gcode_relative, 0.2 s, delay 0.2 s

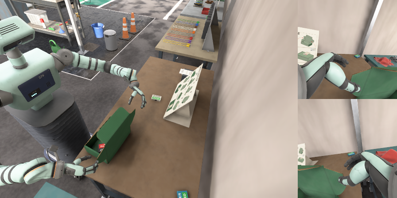R 643 -175 1011, 10 84 -54, 99 -13 0, 31, tips 12 18 105, 18 61 105, 3 61 105. L 642 201 1012, 12 -84 -53, -99 -14 0, 66, tips 12 0 105, 17 -78 106, 3 -78 105. Base. Camera 965 -314 1695, -29 63 -72, 89 46 4

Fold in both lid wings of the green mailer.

T1 G91 G1 X3.0 Y17.6 Z-10.9 A0.0 B0.0 C0.0 S16.3
T1 M100 (thumb) -0.3 1.6 0.0
T1 M100 (index) 0.0 -2.5 0.0
T1 M100 (middle) 0.0 -3.5 0.0
T2 G91 G1 X2.9 Y-16.8 Z-11.0 A0.0 B0.0 C0.0 S55.3
T2 M100 (thumb) -0.7 -1.7 0.0
T2 M100 (index) 0.0 1.3 0.0
T2 M100 (middle) 0.0 2.2 0.0
